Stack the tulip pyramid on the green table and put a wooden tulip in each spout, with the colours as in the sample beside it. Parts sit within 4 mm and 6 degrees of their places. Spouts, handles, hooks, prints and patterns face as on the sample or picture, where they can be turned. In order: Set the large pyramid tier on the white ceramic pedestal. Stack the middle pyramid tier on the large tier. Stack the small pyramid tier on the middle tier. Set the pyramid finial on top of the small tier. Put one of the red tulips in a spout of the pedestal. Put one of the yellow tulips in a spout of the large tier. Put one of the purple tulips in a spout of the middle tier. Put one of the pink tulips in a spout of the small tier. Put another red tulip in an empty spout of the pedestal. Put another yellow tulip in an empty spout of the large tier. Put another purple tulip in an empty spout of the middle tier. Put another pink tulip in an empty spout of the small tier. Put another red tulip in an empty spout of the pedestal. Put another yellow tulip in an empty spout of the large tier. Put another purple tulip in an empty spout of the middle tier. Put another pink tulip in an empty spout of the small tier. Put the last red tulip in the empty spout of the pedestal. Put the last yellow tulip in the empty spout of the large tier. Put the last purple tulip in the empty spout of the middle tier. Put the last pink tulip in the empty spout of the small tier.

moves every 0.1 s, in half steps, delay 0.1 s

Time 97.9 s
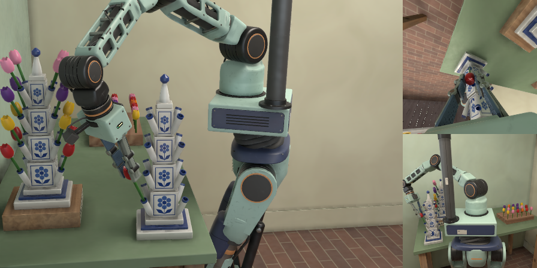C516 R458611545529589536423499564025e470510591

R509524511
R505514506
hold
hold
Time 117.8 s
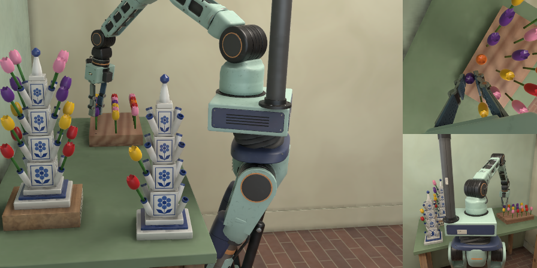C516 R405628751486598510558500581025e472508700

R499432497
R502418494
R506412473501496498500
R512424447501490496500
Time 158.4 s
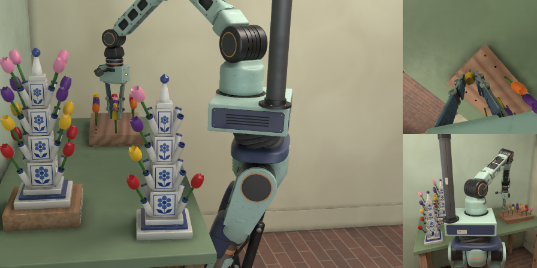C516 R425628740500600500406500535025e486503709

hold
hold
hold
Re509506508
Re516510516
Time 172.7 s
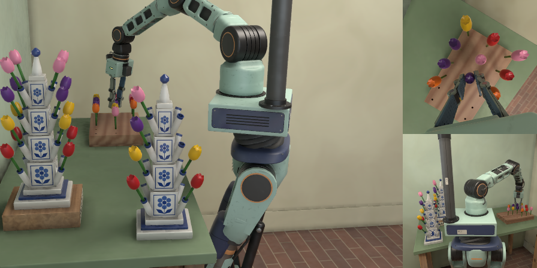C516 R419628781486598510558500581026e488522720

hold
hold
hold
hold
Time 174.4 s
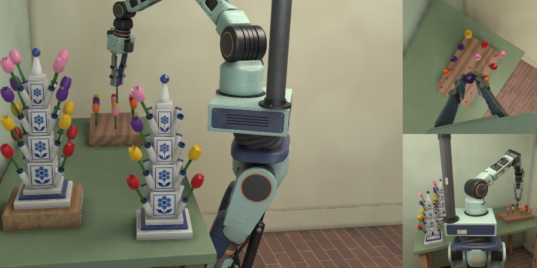C516 R423602777486598514558497582024e497503716

R535456407507498497500e539412437
R528470396506498499500e534420433
R524482395506498499500e523432431
R520488390506498499500
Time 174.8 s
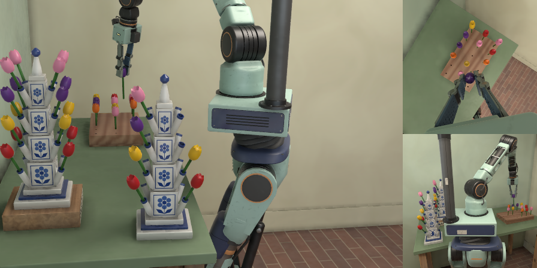C516 R431591758486597519556492582024e505483702

R519492387504498498500
R518494389503498499500
R519496392504498501500
R517494390506496499500
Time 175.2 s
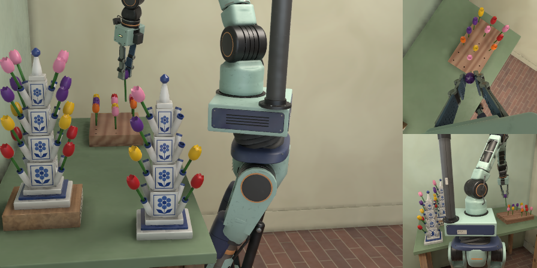C516 R435589734486596524555488582024e508470685

R517494390506496499500
R517496390504498501500
R516496392503498499500
R515496389504498498500
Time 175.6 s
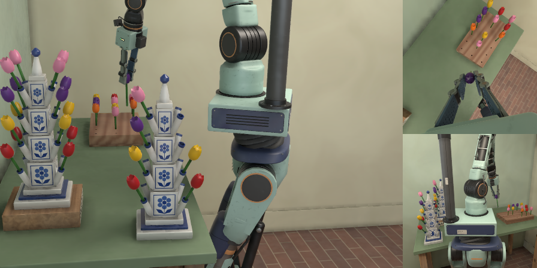C516 R439587710484595529554484583024e512463667

R516496392506498499500
R517496390504498501500
R517496390504498501500
R517496390506498499500
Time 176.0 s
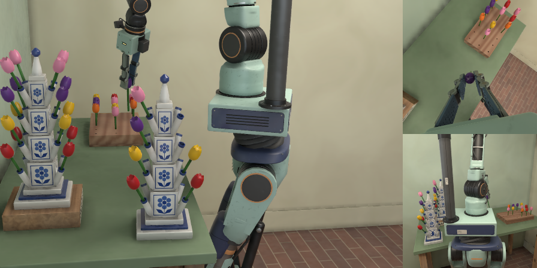C516 R443586686484593533552480583024e516460654

R518496389506498499500
R520496390504498501500
R521496391503498499500
R525496393503498499500
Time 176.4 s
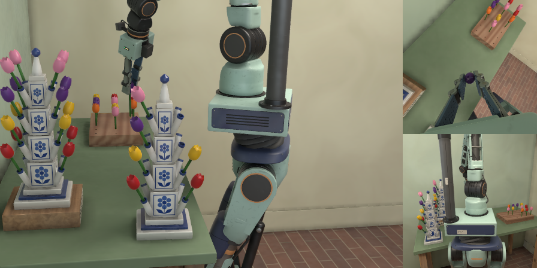C516 R447585662483591537551476582024e520459646

R531494395503498502500
R538494395503498502500
R544492397502498504500
R548490402502496504500
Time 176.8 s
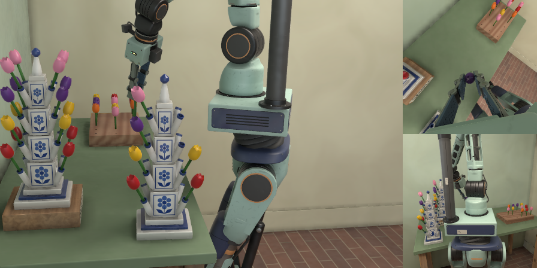C516 R453584642481590540551474582024e521459642

R556486405502496504500
R562482407501498506500e496500495
R564478410499496504500e488502499
R566474414499496504500
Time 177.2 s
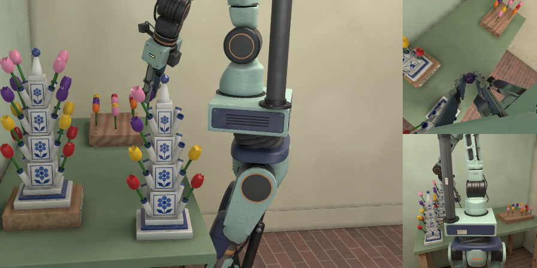C516 R466581618475587542549474583024e522459640

R568472416499496504500
R569470417499498504500
R569470417498498506500
R567470413498496506500
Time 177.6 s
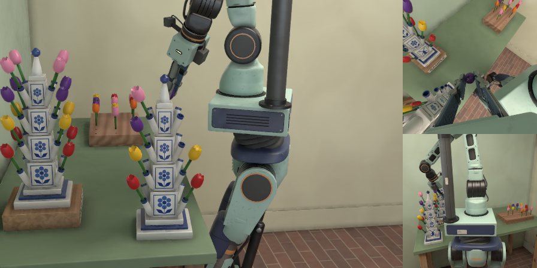C516 R481574600469586541548477585024e517459638

R564472410498496506500
R556476408500496507500
R547480404500496507500e442540412
R537482397499496509500e456546405
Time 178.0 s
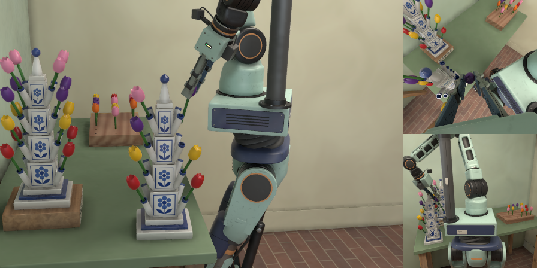C516 R495568581462584539547480586024e505464627

R526484394499494509500e476546404
R516492395498494511500e490548406
R504508406498494511500
R493524432498496511500e512530440
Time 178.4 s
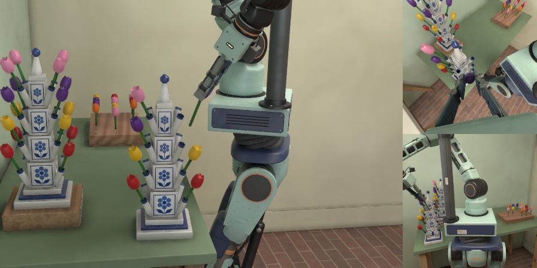C516 R502565558455581538545484588024e499475605

R487532467e516512470
R488528492498496503500
R492514502
R496504502
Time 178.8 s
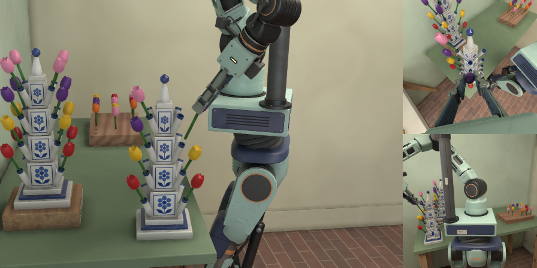C516 R500570549450579536544487589024e501479596

hold
hold
R495508504
R491518506501502498500
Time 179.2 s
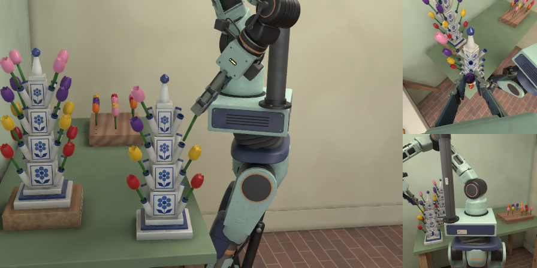C516 R500571549450579536544487589024e501479596

R491522506
R491520506
R493520507
R493520507
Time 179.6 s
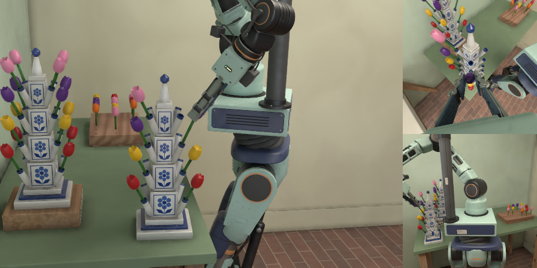C516 R498575551451579537544486589024e499480596

R493520507
R491520506
R491520506
R492516504
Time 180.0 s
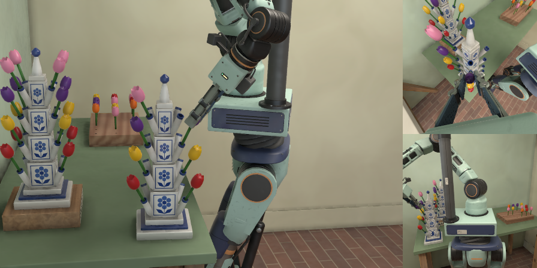C516 R496580552451579537544487589024e498481595

R496510502
hold
hold
hold
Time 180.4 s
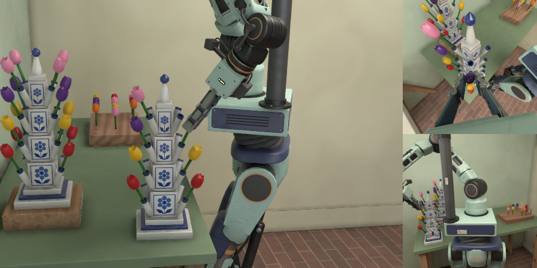C516 R495582553451579537544486589024e498482595

R500498500500500500517
hold
hold
hold
hold
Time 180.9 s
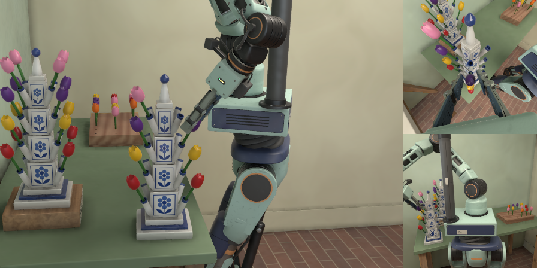C516 R495582553451579537544487589042e498481595

hold
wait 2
Re488506499
Re477514499
R500502500e471520497
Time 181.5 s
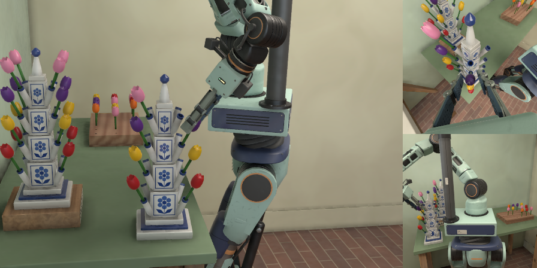C516 R495582553451579537544487589042e497482595

R501496498e477516499
R507480493e502498501
R512462489
R520446492
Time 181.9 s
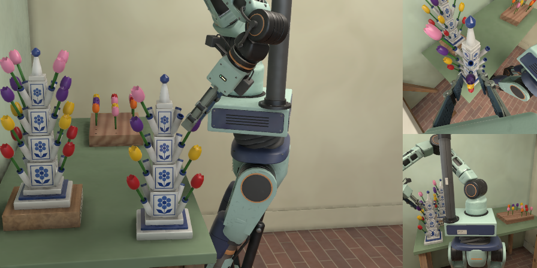C516 R496579552451579536544487589042e493484595

R517440507499500497500e533462530
R506446541499502494500e534444560
R494460576500504493500
R479476597500506490500e516444603
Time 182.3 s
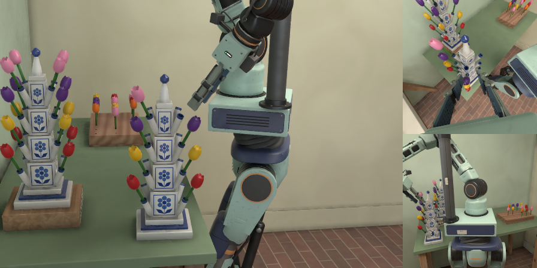C516 R499567557453580536545486588042e499476602

R470490603500506490500e520450608
R463502603500506490500e540454605
R457512601500506490500e561460595
R453520586501504491500e553474571
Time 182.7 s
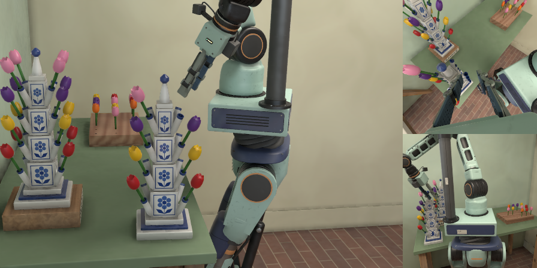C516 R492566579461584537547484587042e506464626

R446526575501504491500e538486550
R440534570500506490500e534490535
R433538576498506492500e532492524
R434540578498504492500e526494515
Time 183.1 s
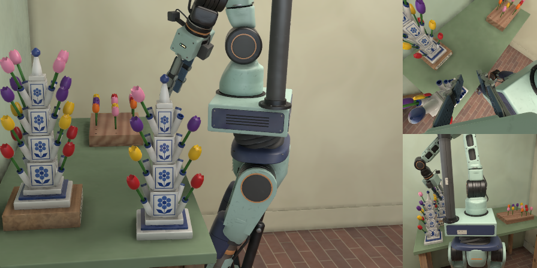C516 R479572596468587538548481585042e516460638

R434540578497504493500e520496509
R436536580496504492500e515498506
R438530583496504492500e509498508
R441526590495504494500e506498509
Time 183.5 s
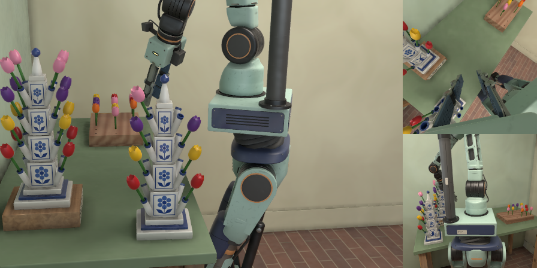C516 R465581614476590537550479584042e520459641

R444524595493502495500e505498511
R449520599493502495500e505500511
R455516600493502495500
R460514601493504495500
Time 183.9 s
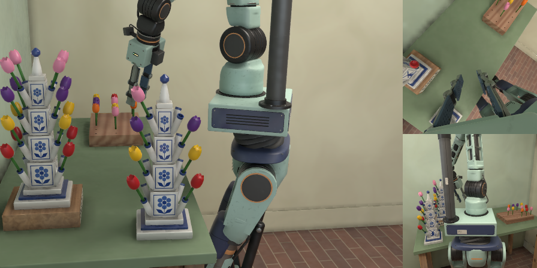C516 R455586632480592533550481584042e520459644

R464514606492504497500
R465514607492502497500
R470512608492502497500
R472512607492504497500
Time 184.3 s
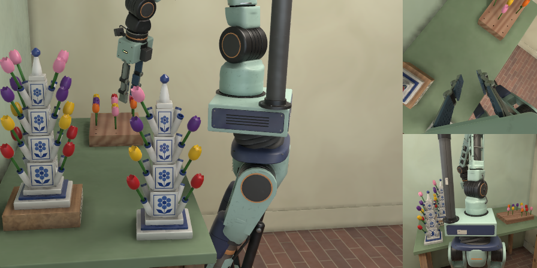C516 R447589654485595527552484584042e517460650

R472514607492504497500
R472514607493502495500e474518577
R474514608493502495500e477522583
R474514608492504497500
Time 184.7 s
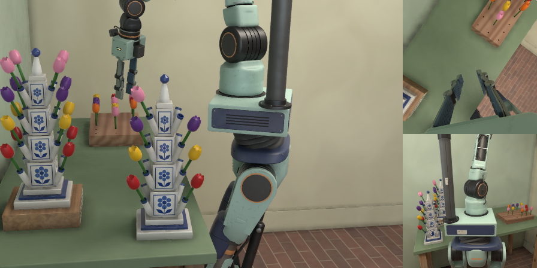C516 R441592678488597521553488584042e512462664

R473514610492504497500
R474514608493502495500
R475514607493502495500
R474516606492504497500e488548581
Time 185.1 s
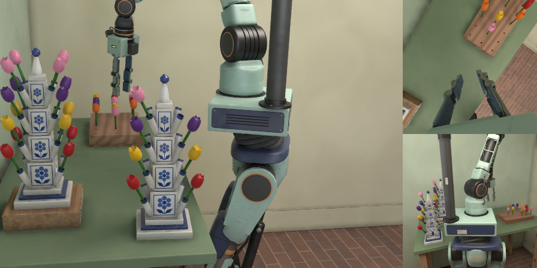C516 R434595704493599514554492584042e507469682

R475516607494504498500e489554580
R475518607494502498500
R475520607493502495500
R475524604493504495500
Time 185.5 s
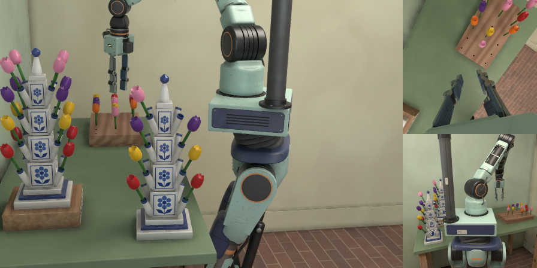C516 R429599728496600508556496583042e504481700

R473530603492504497500
R478542592494502498500
R481554577495502497500
R486552549497502498500
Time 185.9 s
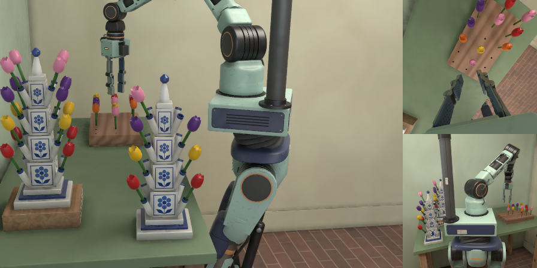C516 R424607749499600501558500582042e498498713

R493542524e489540519
R498522506
R500508500
R498500499
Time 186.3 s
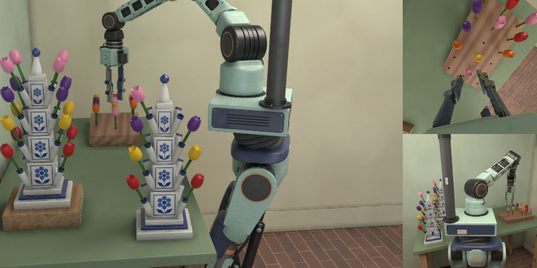C516 R423614754500600499558500581042e494508717

hold
hold
hold
R500516500
R500532500
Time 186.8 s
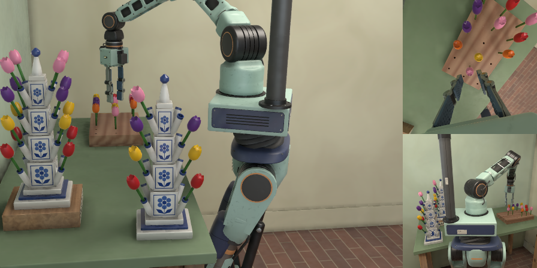C516 R423614754500600500558500581042e494508717

R498548499
R498554499
R500546500
R501532503
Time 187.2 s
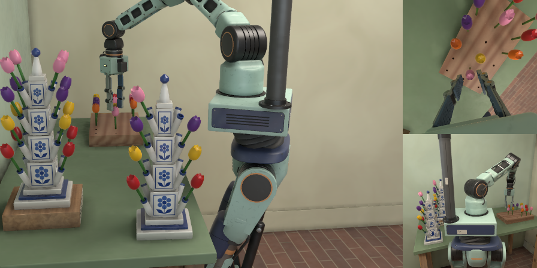C516 R423624754500600500558500581042e492513719

R500514500
hold
hold
R500500500500500500460
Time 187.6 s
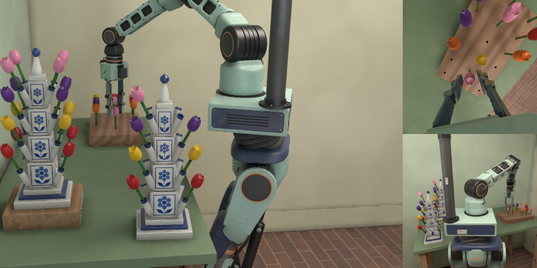C516 R423628754500600500558500581042e491515719

R500502500500500500460
R500502500500500500460
hold
hold
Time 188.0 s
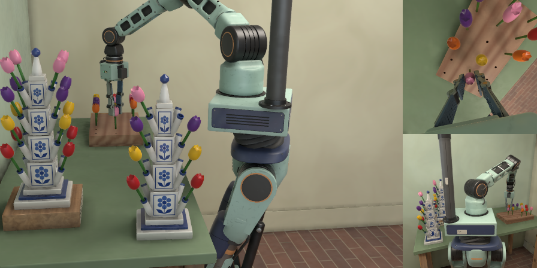C516 R423628754500600500558500581026e491515719

hold
hold
hold
hold
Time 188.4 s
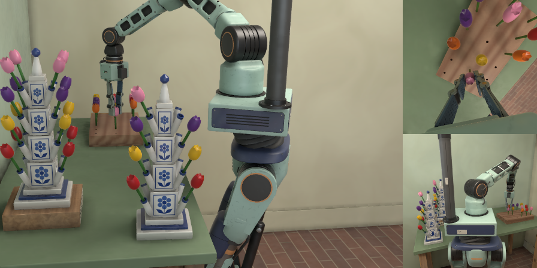C516 R423628754500600500558500581025e491515719

hold
R500482500
R500460500
R500432500e516468491
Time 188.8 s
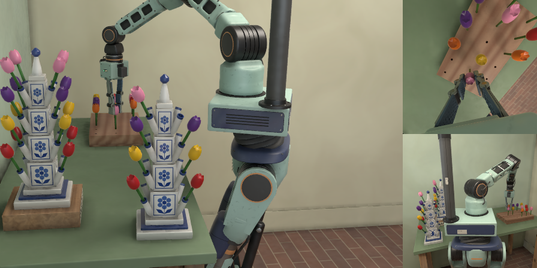C516 R423627754500600500558500581024e491514719

R502414494e521458488
R506412473502498501500
R513422446504496501500
R518440420504496501500
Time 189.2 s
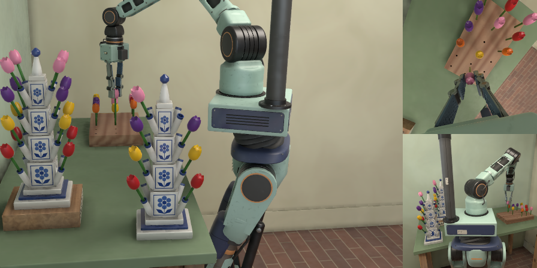C516 R424608750499600502557499582024e496504716

R522456408504494501500
R525468400507494500500e526428445
R524474398507494500500e522436443
R524478395506494502500e519442438
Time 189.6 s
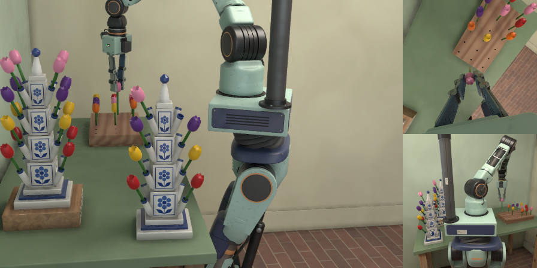C516 R429599729497600508554495584024e502486704

R525480393506494502500e518444432
R525480393506494502500e516450431
R524480398506494499500
R524480398506494499500
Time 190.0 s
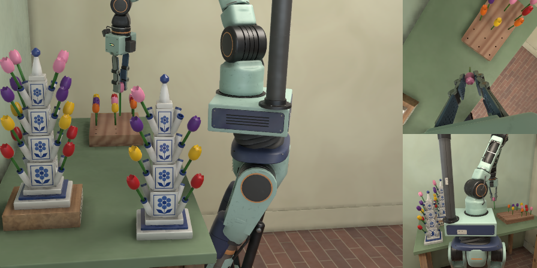C516 R434594706495599513550491586024e506473689

R524482398506494502500
R525482393506494502500
R525480393507496500500
R524480395507494500500
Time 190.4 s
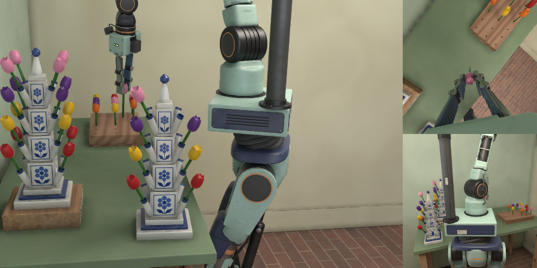C516 R439591686493598518547487587024e510465671

R525482396507494500500
R525482396507494500500
R525482396506494499500
R524480395504494501500
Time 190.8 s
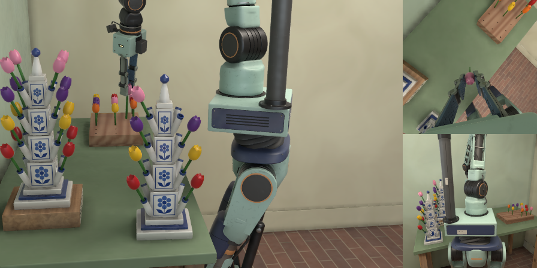C516 R445586663492597524544481588024e515460655

R525480396506494502500
R527480397507496500500
R529480398506496499500
R530476399504494501500
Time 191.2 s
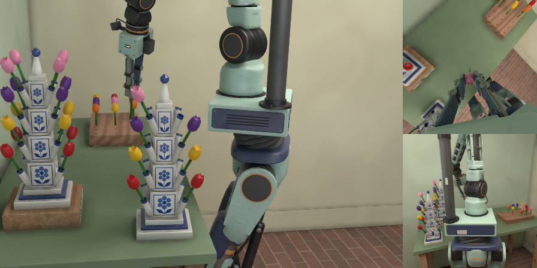C516 R452581638489595531540476589024e520459645

R534472402504494501500e496500495
R538468402506494502500
R540466406504494501500
R545462410503494502500
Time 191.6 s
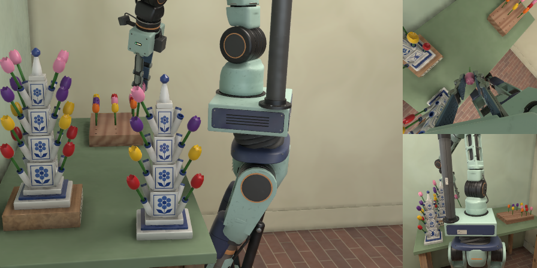C516 R459576619486593534537473589024e521459643

R551458411503494502500
R555454416502494504500
R556452422502494504500
R559448424502494504500
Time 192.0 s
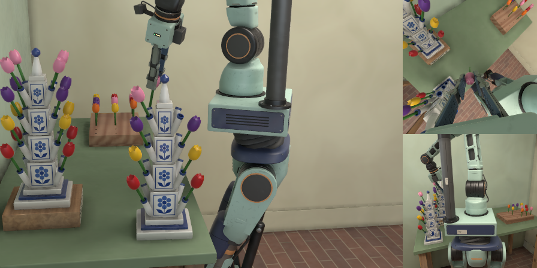C516 R471566598481591536533471590024e521459641

R563448427501494503500
R561448428499494504500
R560450427499492504500
R555456419500492507500
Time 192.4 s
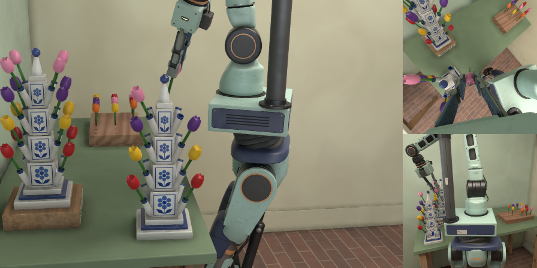C516 R485554582476590535529472592024e518460638

R551464411500492507500
R544476404498492506500
R538486402498492506500e444540408
R528506413498492506500e459542411
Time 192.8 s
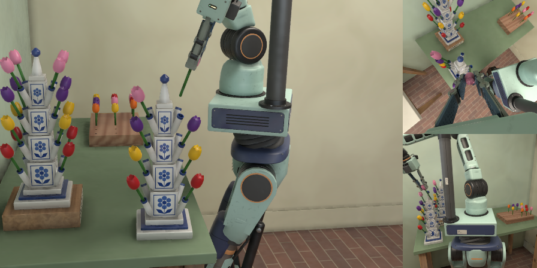C516 R496547562469589533525474593024e505464626

R517524429498494506500e477536428
R504532459497496505500e487522459
R494532488
R492520502497498501500
